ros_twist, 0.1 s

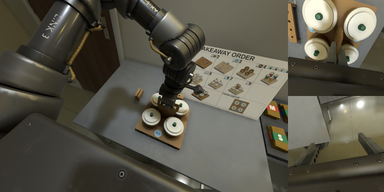R 340 -506 1060, 0 0 -100, 0 -100 0, 110. L 413 40 944, 0 0 -100, -100 4 0, 2. Base. Head 23 53. Camera 119 29 1379, 56 24 -80, 39 -92 0

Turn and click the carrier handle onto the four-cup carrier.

right_twist: {linear: {x: 0.000, y: 0.000, z: 0.000}, angular: {x: 0.00, y: 0.00, z: 0.00}}
right_gripper: {position: 0.110}
left_twist: {linear: {x: 0.000, y: 0.000, z: 0.000}, angular: {x: 0.00, y: 0.00, z: 0.00}}
left_gripper: {position: 0.000}
cmd_vel: {linear: {x: 0.000, y: 0.000}, angular: {z: 0.00}}
head: {pan: 0.00, tilt: 0.00}
